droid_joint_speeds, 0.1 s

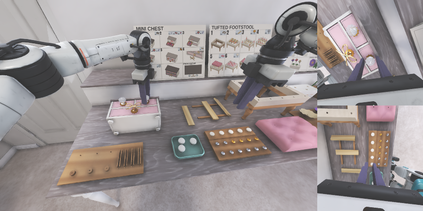R joints 103 56 -83 93 -82 107 -50, 471 -320 213, 1 0 -100, -100 0 -1, 17. L joints 102 7 -99 52 -76 91 120, 584 66 149, 0 0 -100, 97 -23 0, 45. Torso joints 293. Base. Head 0 42. Camera 153 0 489, 74 0 -67, 0 -100 0

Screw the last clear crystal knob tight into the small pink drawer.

[0.00, 0.00, 0.00, 0.00, 0.00, 0.00, 0.00, 0.86, 0.00, 0.01, 0.00, 0.01, 0.00, -0.01, 0.05, 0.96, 0.000, 0.000, 0.000, 0.00, 0.00, 0.00]
